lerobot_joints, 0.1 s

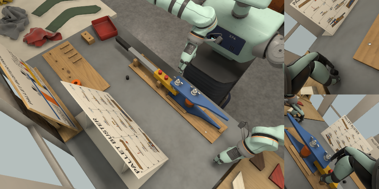R joints 131 54 -77 128 -129 106 -113, 422 -24 1018, 0 0 -100, 100 8 0, 33, tips 13 8 105, 13 71 105, 5 36 62. L joints 66 84 -49 106 96 -64 40, 577 308 864, -3 0 -100, -94 34 3, 15, tips 13 -20 104, 13 -59 105, 6 -36 59. Torso joints 141. Base. Camera 898 191 1669, -35 -35 -87, -69 73 -1
{"right_j1.pos": 130.6, "right_j2.pos": 53.9, "right_j3.pos": -77.0, "right_j4.pos": 128.4, "right_j5.pos": -129.2, "right_j6.pos": 105.8, "right_j7.pos": -113.1, "right_grip.pos": 41, "right_thumb_x.pos": 12.6, "right_thumb_y.pos": 8.2, "right_thumb_z.pos": 104.6, "right_index_x.pos": 12.9, "right_index_y.pos": 70.8, "right_index_z.pos": 105.5, "right_middle_x.pos": 5.1, "right_middle_y.pos": 36.1, "right_middle_z.pos": 62.2, "left_j1.pos": 66.2, "left_j2.pos": 84.2, "left_j3.pos": -49.1, "left_j4.pos": 106.0, "left_j5.pos": 95.6, "left_j6.pos": -63.6, "left_j7.pos": 39.7, "left_grip.pos": 18, "left_thumb_x.pos": 12.5, "left_thumb_y.pos": -20.2, "left_thumb_z.pos": 104.0, "left_index_x.pos": 13.0, "left_index_y.pos": -59.1, "left_index_z.pos": 105.4, "left_middle_x.pos": 5.6, "left_middle_y.pos": -35.7, "left_middle_z.pos": 58.7, "t1.pos": 141.2, "forward.pos": 0.0, "left.pos": 0.0, "turn_left.pos": 0.0}

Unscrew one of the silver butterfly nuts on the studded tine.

{"right_j1.pos": 130.5, "right_j2.pos": 54.3, "right_j3.pos": -77.0, "right_j4.pos": 128.7, "right_j5.pos": -129.3, "right_j6.pos": 105.7, "right_j7.pos": -113.2, "right_grip.pos": 41, "right_thumb_x.pos": 12.7, "right_thumb_y.pos": 7.9, "right_thumb_z.pos": 104.6, "right_index_x.pos": 12.9, "right_index_y.pos": 71.0, "right_index_z.pos": 105.5, "right_middle_x.pos": 5.1, "right_middle_y.pos": 36.3, "right_middle_z.pos": 61.8, "left_j1.pos": 66.3, "left_j2.pos": 84.1, "left_j3.pos": -49.1, "left_j4.pos": 106.0, "left_j5.pos": 95.5, "left_j6.pos": -63.7, "left_j7.pos": 40.0, "left_grip.pos": 19, "left_thumb_x.pos": 12.6, "left_thumb_y.pos": -19.3, "left_thumb_z.pos": 104.1, "left_index_x.pos": 13.0, "left_index_y.pos": -59.2, "left_index_z.pos": 105.4, "left_middle_x.pos": 5.6, "left_middle_y.pos": -36.5, "left_middle_z.pos": 61.5, "t1.pos": 141.2, "forward.pos": -0.1, "left.pos": 0.2, "turn_left.pos": 0.0}
